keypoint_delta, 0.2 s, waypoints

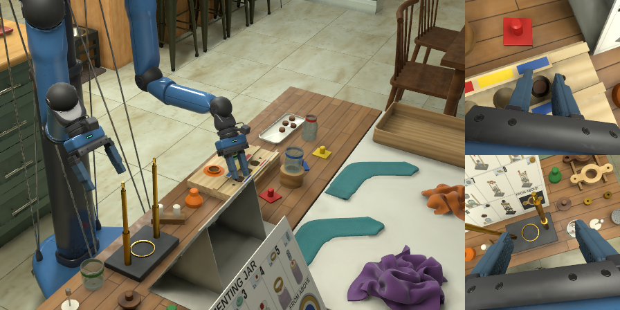R -281 858 1247, 48 80 -36, -59 0 -80, 94. L 74 1081 1619, 32 80 -51, -84 0 -54, 31. Base. Camera 1133, 2 53 85, 100 -4 0

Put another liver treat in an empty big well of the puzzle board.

R500500500 L496488507500501499500501499 B500500500
